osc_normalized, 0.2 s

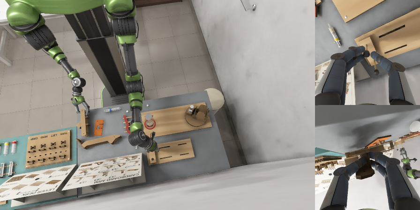R 343 -191 855, 86 30 -40, -23 95 21, 0, tips 0 -8 144, 12 6 146, -12 7 146. L 677 244 901, 0 0 -100, 50 87 0, 13, tips 0 16 145, 12 -14 147, -12 -15 146. Base. Camera 852 271 2096, -36 5 -93, 17 98 -1

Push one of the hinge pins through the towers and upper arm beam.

[0.000, 0.000, 0.000, 0.000, 0.000, 0.000, 1.00, 0.000, 0.000, 0.000, 0.000, 0.000, 0.000, 0.000, 0.000, 0.000, 0.000, 0.000, 0.000, 0.000, 0.000, 0.000, 0.92, 0.000, -0.015, 0.000, 0.000, 0.017, 0.001, 0.000, 0.025, 0.000, 0.000, 0.000, 0.000]
